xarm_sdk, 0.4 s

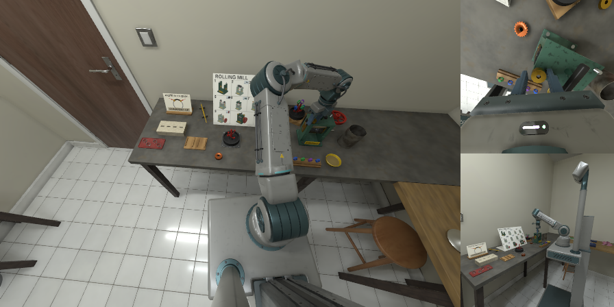R 522 -330 978, 0 0 -100, 32 -95 0, 39. Base. Camera -8 145 1565, 53 -4 -85, -8 -100 0
arm.set_servo_cartesian([522.1, -329.8, 978.0, 179.8, 0.1, 18.9])
arm.set_gripper_position(304)
base.move(0.0, 0.0, 0.0)

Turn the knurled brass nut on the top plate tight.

arm.set_servo_cartesian([524.6, -329.0, 977.9, 179.8, 0.1, 73.1])
arm.set_gripper_position(303)
